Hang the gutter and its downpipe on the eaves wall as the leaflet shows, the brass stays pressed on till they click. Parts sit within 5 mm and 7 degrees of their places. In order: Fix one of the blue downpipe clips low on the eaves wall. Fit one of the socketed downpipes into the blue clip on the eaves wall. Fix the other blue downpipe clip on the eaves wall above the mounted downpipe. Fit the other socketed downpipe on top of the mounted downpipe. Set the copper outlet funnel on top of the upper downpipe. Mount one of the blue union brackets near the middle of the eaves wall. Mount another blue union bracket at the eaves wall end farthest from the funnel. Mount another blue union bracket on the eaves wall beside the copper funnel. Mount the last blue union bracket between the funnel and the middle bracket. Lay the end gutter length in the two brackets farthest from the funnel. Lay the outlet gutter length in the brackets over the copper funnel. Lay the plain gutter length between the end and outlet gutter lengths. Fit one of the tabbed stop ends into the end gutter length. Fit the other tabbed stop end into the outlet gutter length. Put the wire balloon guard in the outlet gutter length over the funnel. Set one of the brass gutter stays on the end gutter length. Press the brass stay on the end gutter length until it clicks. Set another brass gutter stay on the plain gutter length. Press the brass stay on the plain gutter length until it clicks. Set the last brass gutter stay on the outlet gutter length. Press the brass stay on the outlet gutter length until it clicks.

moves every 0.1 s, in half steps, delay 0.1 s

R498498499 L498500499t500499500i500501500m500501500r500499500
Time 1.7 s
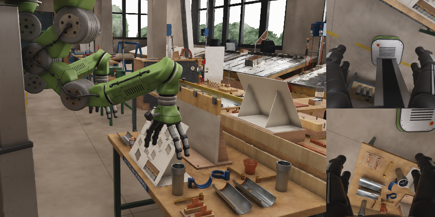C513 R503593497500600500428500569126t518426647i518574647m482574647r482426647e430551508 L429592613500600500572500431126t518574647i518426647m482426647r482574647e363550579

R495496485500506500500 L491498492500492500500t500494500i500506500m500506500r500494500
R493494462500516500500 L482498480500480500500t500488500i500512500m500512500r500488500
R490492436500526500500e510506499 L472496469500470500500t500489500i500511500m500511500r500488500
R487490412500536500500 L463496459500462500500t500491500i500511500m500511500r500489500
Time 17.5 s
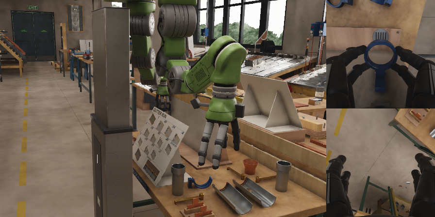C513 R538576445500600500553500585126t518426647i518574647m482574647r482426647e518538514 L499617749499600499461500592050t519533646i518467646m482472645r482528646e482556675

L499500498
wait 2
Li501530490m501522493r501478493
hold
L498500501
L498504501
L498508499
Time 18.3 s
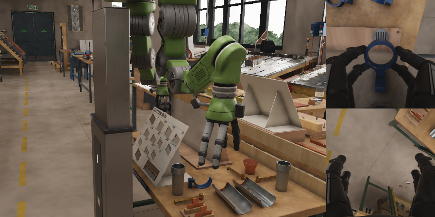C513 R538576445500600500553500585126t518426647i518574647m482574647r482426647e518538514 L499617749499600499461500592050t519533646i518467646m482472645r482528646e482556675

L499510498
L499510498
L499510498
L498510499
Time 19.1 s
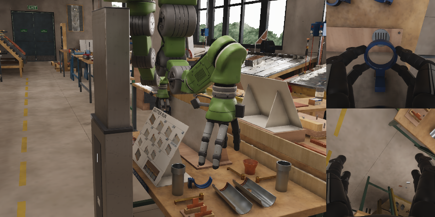C513 R538576445500600500553500585126t518426647i518574647m482574647r482426647e518538514 L499622749499600499461500592050t519533646i518467646m482472645r482528646e482556675

L498510499
L499510498
L499510498i501530490m501522493r501478493
L498510499i501531489m501522493r501478493
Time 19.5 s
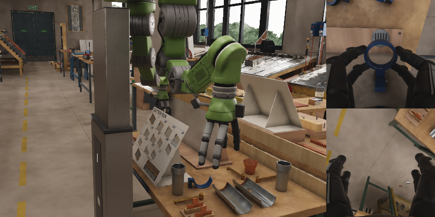C513 R538576445500600500553500585126t518426647i518574647m482574647r482426647e518538514 L499625749499600499461500592050t519533646i518467646m482472645r482528646e482557675

L498510499i501531489m501522493r501478493
L498510499i501530490m501522493r501478493
L498510499i501530490m501522493r501478493
L498508499i501530490m501522493r501478493
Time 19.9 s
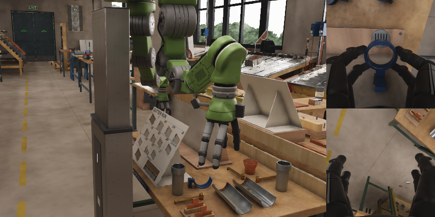C513 R538576445500600500553500585126t518426647i518574647m482574647r482426647e518538514 L499627749500600499461500592050t519533646i518467646m482472645r482528646e482557675

L498506499i501530490m501522493r501478493
L498502499i501530490m501522493r501478493
Li501530490m501523493r501478493
Li501530490m501522493r501478493
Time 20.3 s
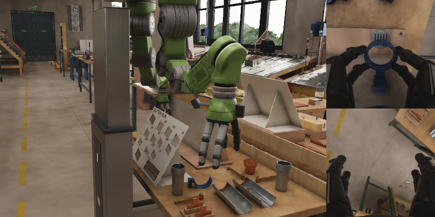C513 R538576444500600500553500585126t518426647i518574647m482574647r482426647e518538514 L499628749500600500461500592050t519533646i518467646m482472645r482528646e482557675

Rt500502500i500498500m500498500r500502500 Lt500483496i501525493m501518495r501482495
Rt500508500i500492500m500492500r500508500 L498502499t500494499i500510498m500507499r500493499
R498502499t500512500i500488500m500488500r500512500 L498504499t500501500i500499500m500499500r500501500
R498500499t500511500i500489500m500489500r500511500 L498502499t500501500i500499500r500501500
Rt500508500i500489500m500489500r500511500 Lt500502500i500499500m500499500r500501500
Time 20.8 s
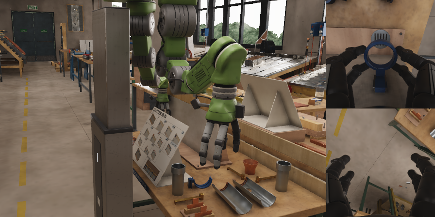C513 R538576444500600500553500585112t518436647i518564647m482564647r482436647e518538514 L499628750500600500462500592054t519535646i518465646m482470646r482530646e482557675

R498496501t500506500i500489500m500489500r500511500 L498500499t500502500i500499500m500498500r500502500
R501498502t500505500i500489500m500489500r500511500 L498496499t500505500i500496500m500494500r500506500
R511506517t500505500i500489500m500489500r500511500 L498478499t500506500i500493500m500489500r500511500
R528514538t500507500i500491500m500491500r500509500 L495458497t500503500i500495500m500490501r500510501
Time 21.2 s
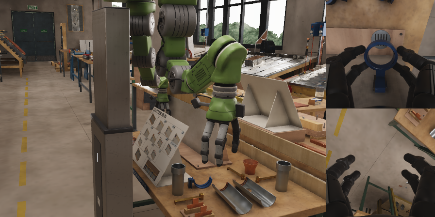C513 R539576445500600500553500585090t518445647i518551647m482551647r482449647e518538514 L499628749499600499461500592060t519539646i518463646m482467646r482534646e482557675

R544520558499500498500t500508500i500496500m500496500r500504500 L479454492i500498500m500495501r500505501
R555526573501500496500t500509500i500497500m500497500r500503500 L459460483
R559528581501498496500t500501500i500494500m500494500r500506500e491520555 L438462473500492500500
R562528582501496496500t500513499i500473496m500473496r500527496e489510553 L420460463500482500500e470512461
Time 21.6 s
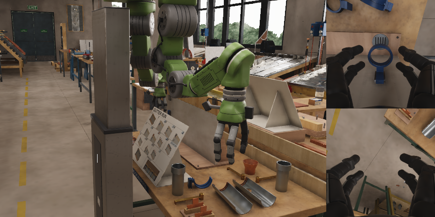C513 R549581459501600500553500585074t518454647i518544647m482544647r482456647e518543523 L493618747500600500461500592065t519541646i518459646m482459646r482541647e480558672

R562528582501496496500t500501500i500500499m500500499r500500499e486514546 L411454460500474500500
R562528584501494496500t500502500i500507500m500507500e486520537 L410452458498468501500e484506480
R562526582501490496500t500497500r500487501 L411448460498466501500e474500476
R562530582501486496500 L413450459498464501500e475496478
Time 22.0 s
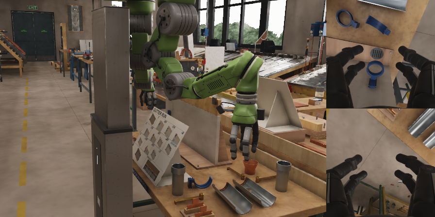C513 R564587477504600499549499587066t518457647i518540647m482540647r482461646e515546534 L474608739500600500443500582065t519541646i518459646m482460647r482541647e473559664

R562530582501484496500i500502500m500502500 L413446459498464501500
R562528582501484496500r500499500 L413448459498464501500
R562528584501484496500 L413448459498462501500
R562528582500486494500 L413448459498462501500
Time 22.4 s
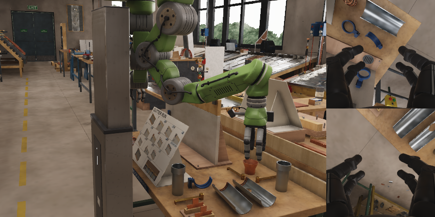C513 R577593496506600499539499592070t518457647i518543647m482543647r482458646e513551538 L455597730500600500423500563065t519541646i518459646m482460647r482541647e468558658

R562526582500486494500 L413448459498462501500
R562526584501486496500 L413448459498462501500
R562526584498486494500 L415448458499464502500
R562526584498486494500 L419452459499466502500
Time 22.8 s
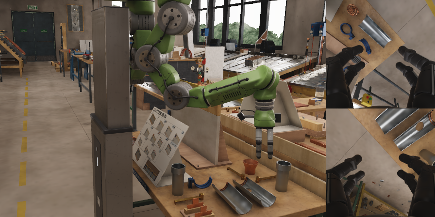C513 R591599514509600498529499596070t518457647i518543647m482543647r482457646e515556538 L435585722500600501408500539065t519541646i518459646m482460647r482541647e463552655

R562526584501488496500 L435460465498472501500
R562526584501490496500 L455470474498480501500
R562528584501490496500 L475484486
R564528583501492496500
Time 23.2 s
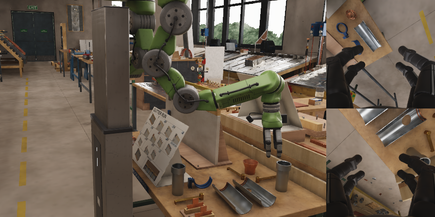C513 R605605533511599498520500598070t518457647i518543647m482543647r482457646e522559538 L423578715500600500402500521065t519541646i518459646m482460647r482541647e459544653

R564526583501494496500
R562526584501494496500 L500500500
R562526584501494496500
R562526582501496496500
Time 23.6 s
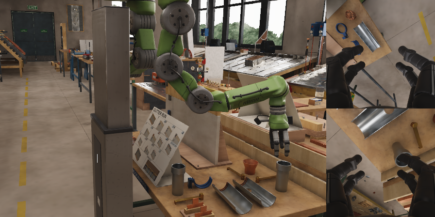C513 R619612552513599498515500599070t518457647i518543647m482543647r482457646e533560542 L423578715500600500402500521065t519541646i518459646m482460647r482541647e459543653

R554526572501496496500
R544528558
R527532536499498498500
R513534515
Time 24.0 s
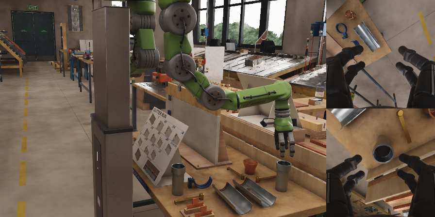C513 R630618567515599498513500599070t518457647i518543647m482543647r482457646e545558548 L423578715500600500402500521065t519541646i518459646m482460647r482541647e459543653

R504522499
hold
hold
hold
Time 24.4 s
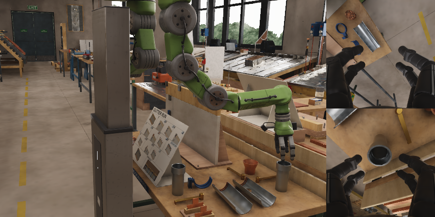C513 R631622568515599497513501599070t518457647i518543647m482543647r482457646e547558549 L423578715500600500402500521065t519541646i518459646m482460647r482541647e459543653

L499498498500498500500
hold
hold
R500498494
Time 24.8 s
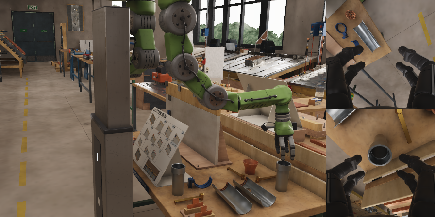C513 R631622568515599497513501599070t518457647i518543647m482543647r482457646e547558549 L423578715500600500402500520065t519541646i518459646m482460647r482541647e459543653

hold
hold
hold
R498524499502500499500
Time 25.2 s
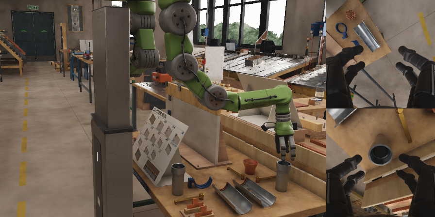C513 R631622567515599497513501599070t518457647i518543647m482543647r482457646e547558549 L423578715500600500402500520065t519541646i518459646m482460647r482541647e459543653

R497550497
R499554496
R499542498
R498524499
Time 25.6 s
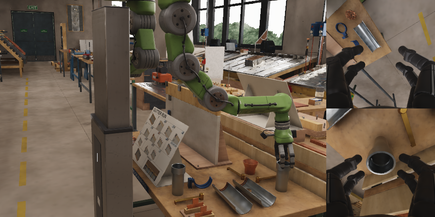C513 R631632567515599498513500599070t518457647i518543647m482543647r482457646e547559549 L423578715500600500402500520065t519541646i518459646m482460647r482541647e459543653

hold
hold
hold
hold
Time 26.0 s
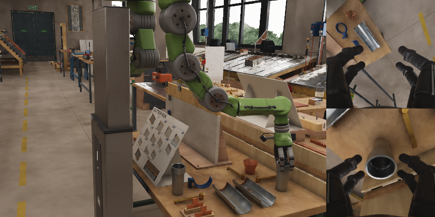C513 R631634567516599498513500599070t518457647i518543647m482543647r482457646e547560549 L423578715500600500402500520065t519541646i518459646m482460647r482541647e459543653

Rt500506500i500494500m500494500r500506500
Rt500511500i500489500m500489500r500511500
Rt500512500i500488500m500488500r500512500
Rt500505499i500493499m500493499r500507499
Rt500517495i500475493m500475493r500525493
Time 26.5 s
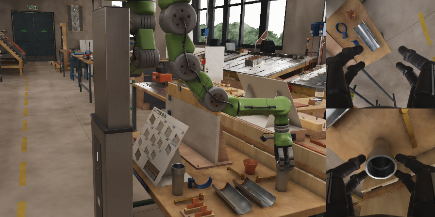C513 R631634567516599498513500599052t518467647i518534647m482534647r482466647e547560549 L423578715500600500402500520065t519541646i518459646m482460647r482541647e459543653

Rt500531488i500456481m500457481r500543481
Rt500538482i500449471m500450472r500551471
Rt500535485i500453476m500455477r500547476
R499492498t499530488i500458480m500460481r500541480
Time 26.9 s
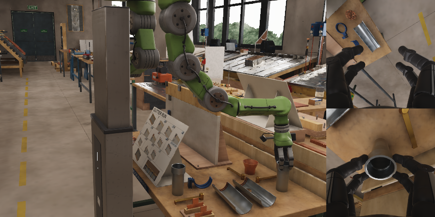C513 R631634567516599498513500599043t519471645i518530646m482528645r482472645e547560549 L423578715500600500402500520065t519541646i518459646m482460647r482541647e459543653

R499480498t499526491i500461484m500464485r500537484
R499470498t499523492i500465486m500467487r500534486
R499468498t499522493i500466487m500469488r500532488
R498478499t499521493i500468488m500470489r500531488
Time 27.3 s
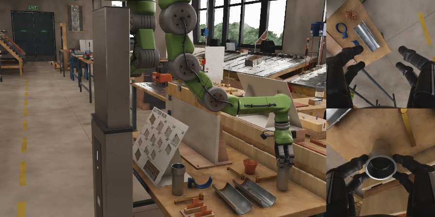C513 R631630567516599498513500599043t519471645i518530646m482528645r482472645e547559549 L423578715500600500402500520065t519541646i518459646m482460647r482541647e459543653

Rr500530489
R499496498i500469489m500471490
R499498498t499521494
hold
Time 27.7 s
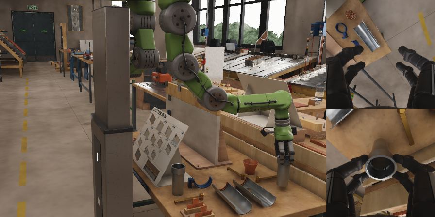C513 R631627567516599498513500599044t519471645i518530646m482529646r482472645e546559549 L423578715500600500402500520065t519541646i518459646m482460647r482541647e459543653

R494490502
R485476506t500520494i500470490m500472490r500529490
R465466517500498500500
R440468528499494502500t500519494i500472490m500474491r500527490 L498500499
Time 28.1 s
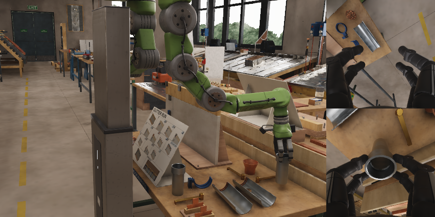C513 R629624568516599498513500599044t519471646i518530646m482528646r482471646e545559549 L423578715500600500402500520065t519541646i518459646m482460647r482541647e459543653

R421468538499492502500i500472491r500527491
R411468545501492502500t499518495i500473491m500475492r500526491
R407468546501492502500
R407470544501492504500
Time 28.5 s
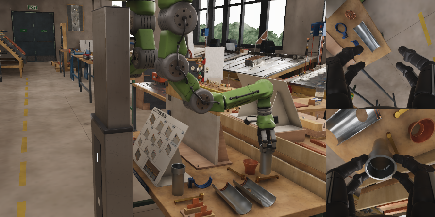C513 R611617577515599499507500600044t519470646i518530646m482529646r482471646e533562548 L423578715500600500402500520065t519541646i518459646m482460647r482541647e459543654

R408470542501492504500
R408472542502492501500
R406472542502490501500
R406470542502488501500
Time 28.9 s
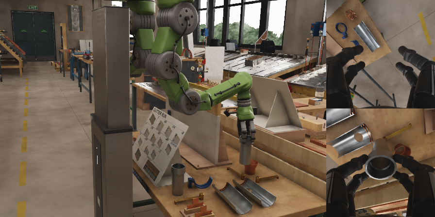C513 R591611587515599500501499600044t519470646i518530646m482529646r482471646e521562545 L423578716500600500402500520065t519541646i518459646m482460647r482541647e459543654

R407468544504488499500
R407468544504486499500
R407468546502484499500
R410466549502484499500
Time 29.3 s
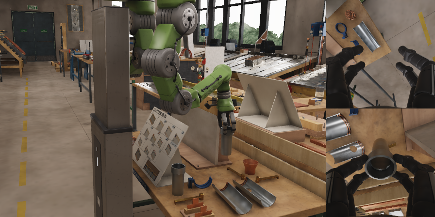C513 R571604598516599504491498600044t519470646i518530646m482529646r482471646e512562541 L423578715500600500402500520065t519541646i518459646m482460647r482541647e459543654

R416466556502482499500
R425466564500480500500
R437470575499480502500
R451472588499482502500
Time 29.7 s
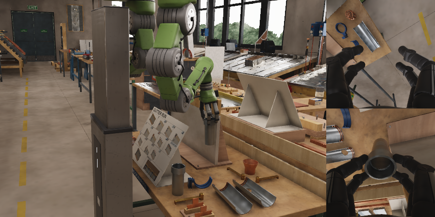C513 R554596611517598506478498597044t519470646i518530646m482529646r482471646e512560541 L423578715500600500402500520065t519541646i518459646m482460647r482541647e459543654

R465476594499482502500
R474478597499482504500
R481482585499486504500
R488486564499490502500t499517495i501474491m501476492r501525491
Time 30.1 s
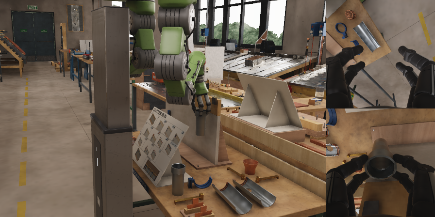C513 R547592632514599506465500594044t519470646i518530646m482529646r482471646e516557557 L423578716500600500402500520065t519541646i518459646m482460647r482541647e459543654

R492490538501492502500
R498494513
Rt499518495i501473491m501475492r501526491
Ri501472491m501475492r501527491
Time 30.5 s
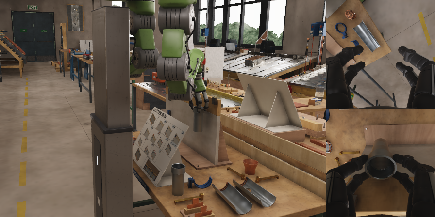C513 R546590640513599505461500592044t519470646i518530646m482529646r482471646e518554566 L423578716500600500402500520065t519541646i518459646m482460647r482541647e459543653

hold
B499502500
Ri501473491m501475492r501526491 B498507500
B496514500
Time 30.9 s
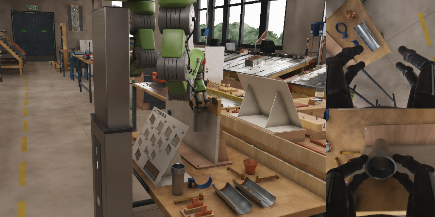C513 R545590640512599506461499592044t518470646i518530646m482529646r482471646e518554566 L422578716500600500402500520065t519541646i518459646m482460647r482541647e458543654

B494521499
B492528499
B490535499
B488541499
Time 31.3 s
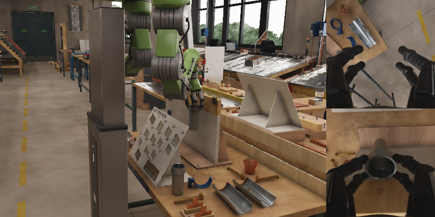C513 R539590648512599506461499592044t518470646i518530646m482529646r482471646e512554573 L416577724499600500402499521065t519541646i518459646m482460647r482541647e453543661

B487545499
B486549499
B485552499
B484555499
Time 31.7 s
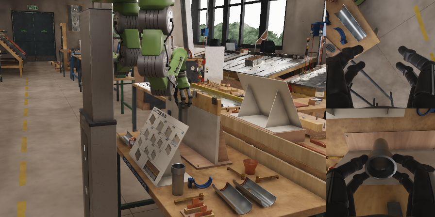C513 R525590664513599506462499592044t518470646i518530646m482529646r482471646e500554589 L403578741500600500402500521065t519541646i518459646m482460647r482541647e440543677

B484556499
B484557498
B484556498
B484554499
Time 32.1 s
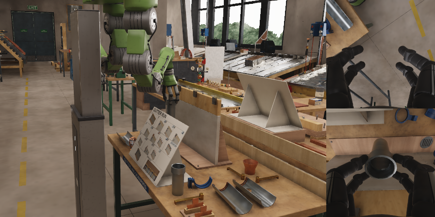C513 R509590684513599506462500592044t518470646i518530646m482529646r482471646e483554608 L387578762500600500402500521065t519541646i518459646m482460647r482541647e425543697

B485552499
Ri501474491m501476492r501526491 B486548499
B488544499
B489539499
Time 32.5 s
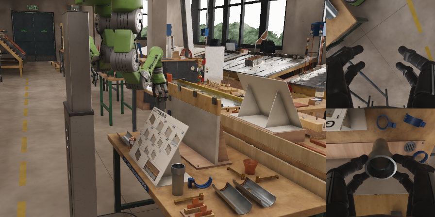C513 R495590702513599506462500593044t518470646i518530646m482529646r482471646e468554627 L373578780500600499402500522065t519541646i518459646m482460647r482541647e410543715

Ri501473491m501475492r501526491 B491533499
B492526499
B494519500
B496512500
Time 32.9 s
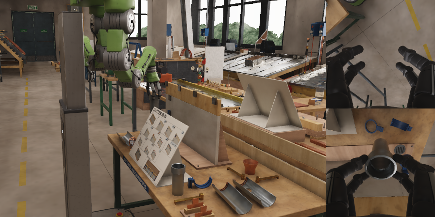C513 R486590713513599505463500593044t518470646i518530646m482529646r482471646e459554639 L365578791500600499402500522065t519541646i518459646m482460647r482541647e401543727

B499506500
hold
hold
Ri501473491m501476492r501526491
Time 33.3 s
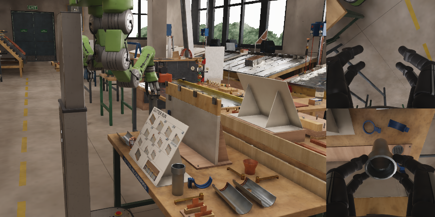C513 R485590715513599506463499593044t518470646i518530646m482529646r482471646e457554641 L363578793500600500402500522065t519541646i518459646m482460647r482541647e399543730

hold
hold
hold
hold
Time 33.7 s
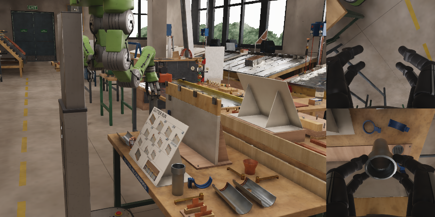C513 R485590715513599506463500593044t518470646i518530646m482529646r482471646e457554642 L364578793500600499402500522065t519541646i518459646m482460647r482541647e399543730

hold
hold
R508498521
R516498547
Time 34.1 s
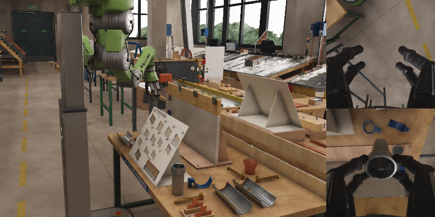C513 R486590715513599506462499593044t518470646i518530646m482529646r482471646e457554642 L364578793500600500402500522065t519541646i518459646m482460647r482541647e399543730

R523496572
R530496587500500500500
R533496592
R533496590499498498500
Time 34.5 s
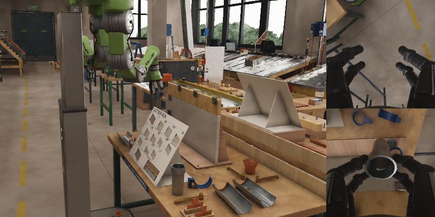C513 R492590732513599504462501593044t518470646i518530646m482529646r482471646e461550656 L363578793500600500402500522065t519541646i518459646m482460647r482541647e399543730

R529496577
R521500558
R512514532
R504524513
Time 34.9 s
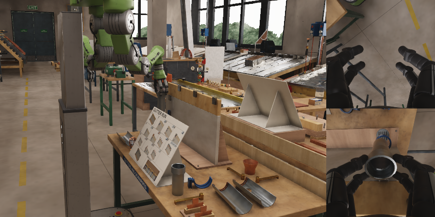C513 R498591748513599503462502592044t518470646i518530646m482529646r482471646e467541672 L364578793500600500402500522065t519541646i518459646m482460647r482541647e399543730

R501518502
hold
hold
hold
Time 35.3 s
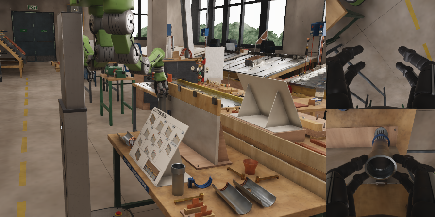C513 R498594749513599504462501592044t518470646i518530646m482529646r482471646e467541673 L364578793500600500402500522065t519541646i518459646m482460647r482541647e399543730

R497500497
R497506497
R497508497502502501500
R497508497
R499508496
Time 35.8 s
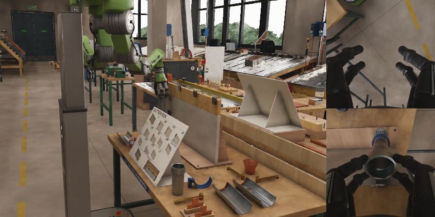C513 R498596749513599505462500593044t518470646i518530646m482529646r482471646e467542672 L364578793500600499402500522065t519541646i518459646m482460647r482541647e399543730

R499510498i501473491m501476492r501526491
R499510498i501473491m501476492r501526491
R499508496i501473491m501476492r501526491
R499508496i501473491m501476492r501526491
